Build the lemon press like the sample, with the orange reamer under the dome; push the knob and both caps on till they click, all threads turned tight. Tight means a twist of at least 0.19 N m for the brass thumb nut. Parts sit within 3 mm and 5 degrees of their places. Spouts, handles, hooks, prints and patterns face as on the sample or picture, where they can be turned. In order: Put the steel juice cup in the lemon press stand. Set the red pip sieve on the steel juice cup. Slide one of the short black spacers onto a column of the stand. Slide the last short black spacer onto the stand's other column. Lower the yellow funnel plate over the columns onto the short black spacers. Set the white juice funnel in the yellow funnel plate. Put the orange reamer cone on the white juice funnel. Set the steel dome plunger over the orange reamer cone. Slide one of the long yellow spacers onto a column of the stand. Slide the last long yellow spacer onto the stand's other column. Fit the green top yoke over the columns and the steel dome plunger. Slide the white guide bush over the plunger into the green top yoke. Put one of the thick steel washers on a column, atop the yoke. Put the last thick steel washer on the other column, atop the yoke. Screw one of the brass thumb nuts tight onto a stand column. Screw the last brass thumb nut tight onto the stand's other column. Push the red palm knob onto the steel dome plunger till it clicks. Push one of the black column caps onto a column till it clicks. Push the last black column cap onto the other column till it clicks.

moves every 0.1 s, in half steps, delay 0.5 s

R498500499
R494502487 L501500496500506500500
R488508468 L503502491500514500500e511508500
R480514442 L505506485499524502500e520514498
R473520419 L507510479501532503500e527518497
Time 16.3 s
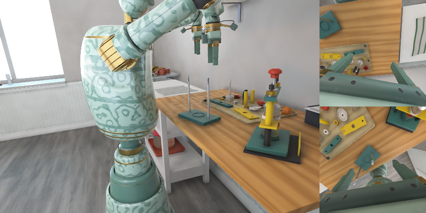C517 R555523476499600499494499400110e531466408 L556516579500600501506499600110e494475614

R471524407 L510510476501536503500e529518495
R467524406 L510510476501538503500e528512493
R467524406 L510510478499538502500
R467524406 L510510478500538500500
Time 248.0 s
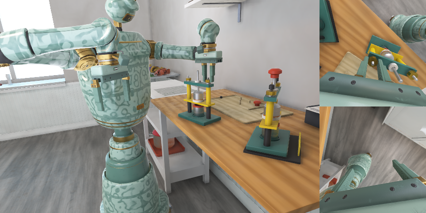C517 R459544410500600500446500416110e389494393 L551543478501600500432500573026e556514545

L500500500500476500500
L500500500500434500500
L499498502498402499500
L499498502498392499500
L500498500500392500500
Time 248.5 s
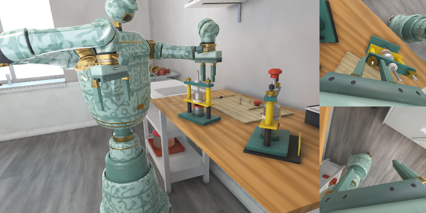C517 R459544410500600500446500416110e389494393 L551543478501600500432500573038e556514545

L500500500500392500500
L500500500500392500500
L499498502497392501500e501470509
L499498502498392499500
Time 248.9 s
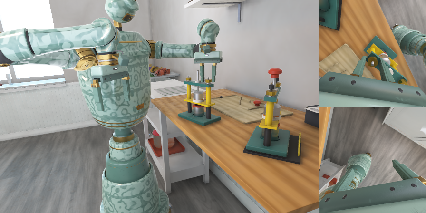C517 R459544410500600500446500416110e389494393 L551543478501600500404501529038e557508547

L499498502500392500500
L500498500500392500500
L500498500499390502500
L499498502499392502500
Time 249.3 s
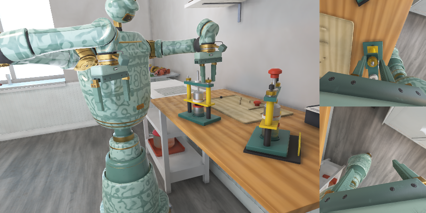C517 R459544410500600500446500416110e389494393 L551543478501600500413501451038e558500549

L499498502500392500500
L499500502500392500500
L500500500500392500500
L500498500500392500500
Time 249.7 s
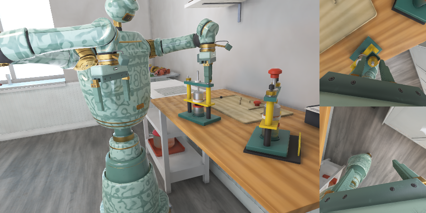C517 R459544410500600500446500416110e389494393 L551543478502600500475500403038e557492550

L500498500500392500500
L497498501500392500500
L497498501500392500500
L499498502498392499500
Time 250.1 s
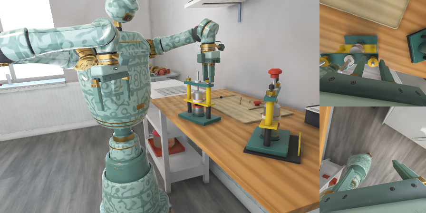C517 R459544410500600500446500416110e389494393 L551543478501600500553499415038e556484550

L500498500498392499500
L500498500499392502500
L500498500499392502500
L499498502500392500500e489480496
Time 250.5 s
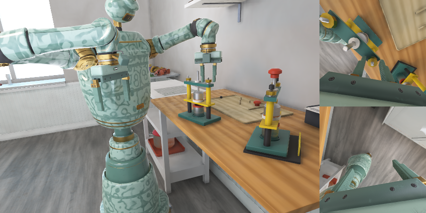C517 R459544410500600500446500416110e389494393 L551543478501600500598499480038e553476549

L499498502500392500500e497496501
L499500502500392500500e501502503
L500500500500392500500e501502503
L500498500498392499500e499498502
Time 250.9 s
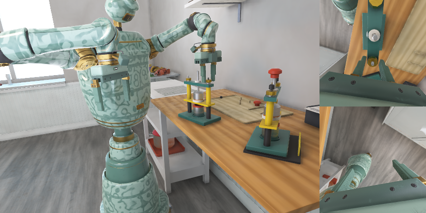C517 R459544410500600500446500416110e389494393 L552543478501600500582499557038e549468548

L499498502498392499500e496492501
L499498502500416500500
L500498500499458502500
L500500500
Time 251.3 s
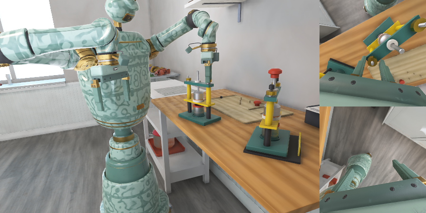C517 R459544410500600500446500416110e389494393 L552543478501600500516500599038e549468548

hold
hold
L497498501500500500462
hold
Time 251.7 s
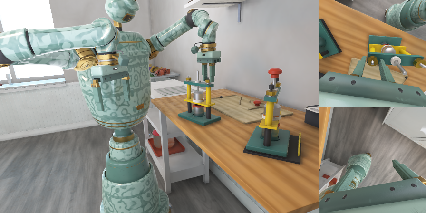C517 R459544410500600500446500416110e389494393 L552542478501600500451500587038e548466547

L500498500
hold
L499498502501524498500
L499500502501568498500
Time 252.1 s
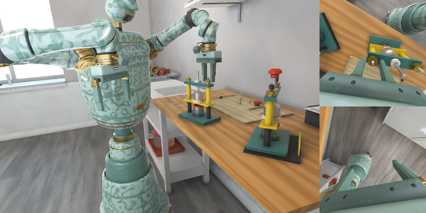C517 R459544410500600500446500416110e389494393 L552543478500600500449501586038e548466547

L499500502500598500500
L497500501500608500500
L497500501500608500500
L497500501500608500500
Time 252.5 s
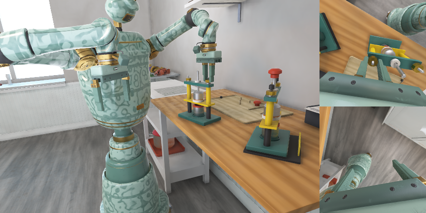C517 R459544410500600500446500416110e389494393 L552543478501600500451501587027e548467547

L497500501501608498500
L497500503501608498500
L497500503501608498500
L497500503501610498500
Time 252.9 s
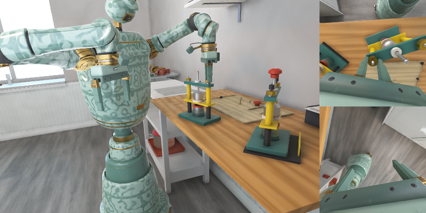C517 R459544410500600500446500416110e389494393 L552543478501600500519500598027e552475549

L499500504501610498500
L499500504501608498500
L499500504501608498500
L499500504501608498500
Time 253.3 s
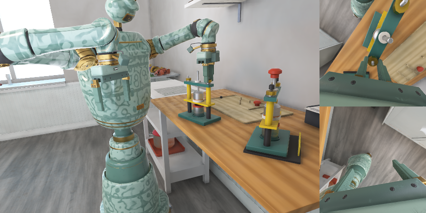C517 R459544410500600500446500416110e389494393 L552543478501600500584500554027e555483550

L499500504500608500500
L499500502500608500500
L499500502498608499500
L499500502498608499500
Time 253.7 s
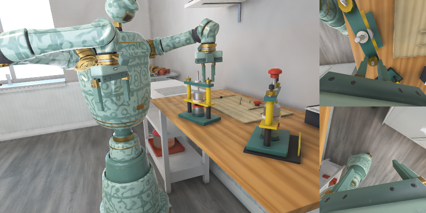C517 R459544410500600500446500416110e389494393 L551543477501600500597499477027e557491550

L499500502500608500500
L499500502500608500500
L499500502498608499500e497544490
L500500500500608500500
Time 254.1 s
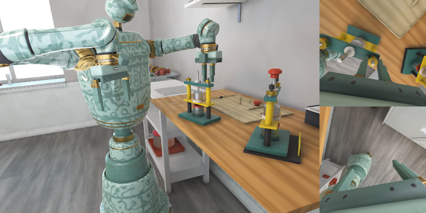C517 R459544410500600500446500416110e389494393 L551543478500600500550500414027e558498549

L500500500500608500500e496528494
L498500499498608499500e499510497
L498500499500608500500e500500500
L498500499500608500500e500502500
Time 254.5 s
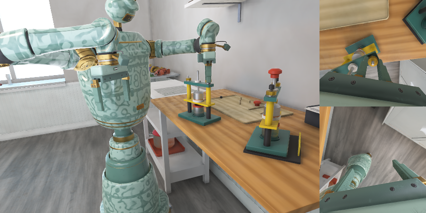C517 R459544410500600500446500416110e389494393 L551543478501600500473500404027e558506547

L498500499500586500500e500500500
L496500499500542500500
hold
hold
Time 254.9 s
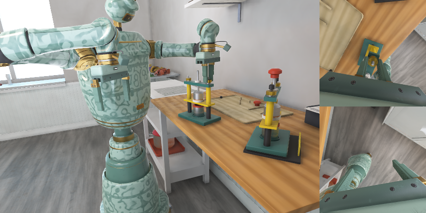C517 R459544411500600500446500416110e389494393 L551543478501600500412501453027e557509546

L498498499500500500500
hold
hold
hold
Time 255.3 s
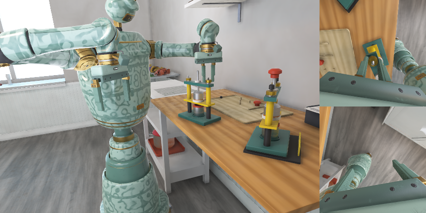C517 R459544411500600500446500416110e389494393 L551543478501600500400501500027e557509546

L500500500500500500500
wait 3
L498500499500500500511
hold
hold
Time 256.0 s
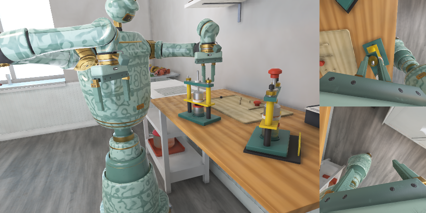C517 R459544410500600500446500416110e389494393 L551543478501600501400501501027e557509546

L499498502500470500500
L497500501500428500500
L498500499500402500500
L498500499500394500500
L500498500498392499500
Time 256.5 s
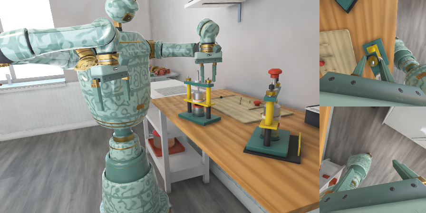C517 R459544410500600500446500416110e389494393 L551543478501600501400501501038e557509546

L499498502498394499500e501470509
L499498502499394502500
L500498500499394502500
L500498500500394500500
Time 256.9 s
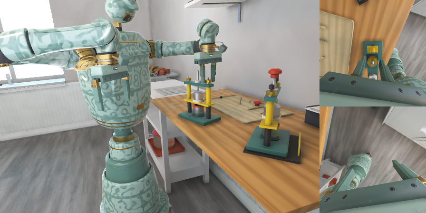C517 R459544410500600500446500416110e389494393 L551543478501600501414501449038e558502548

L499498502500394500500
L497498501500394500500
L500500500500394500500
L500500500500394500500
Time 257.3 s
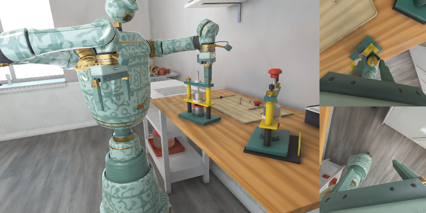C517 R459544410500600500446500416110e389494393 L551543478500600500476500403038e558495549

L500498500500394500500
L499498502500394500500
L499498502498394499500
L500498500498394499500
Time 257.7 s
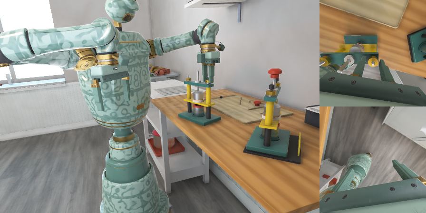C517 R459544410500600500446500416110e389494393 L551543478501600500552499415038e557487550

L500498500499394502500
L500498500499394502500
L499500502500394500500
L497500501500394500500
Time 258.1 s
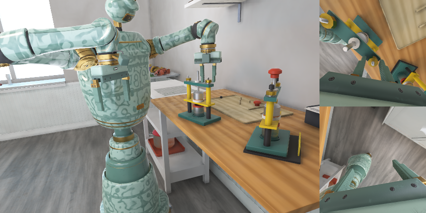C517 R459544410500600500446500416110e389494393 L551543478501600500597499478038e554479550

L497498501500394500500e484472492
L500498500500394500500e491484497
L502498501500394500500e496494499
L501498503498394499500e499498502
